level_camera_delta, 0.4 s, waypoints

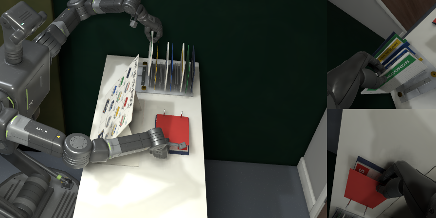R 131 1340 1237, 25 34 91, -3 94 -34, 0, tips 15 38 125, 23 53 126, 6 52 126, -10 43 56, -22 41 51. L 45 1142 1709, 1 98 20, -100 0 3, 0, tips 15 -40 124, 23 -55 125, 6 -55 125, -10 -42 56, -22 -42 51. Base. Camera 1383, 6 68 73, 100 -9 0

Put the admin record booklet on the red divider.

R498494484500500500515t500491499i499512498m500511499r500499502l500500502 L489385482465499507499t503476489i499512495m499512494r500500500l501501500 B500500500
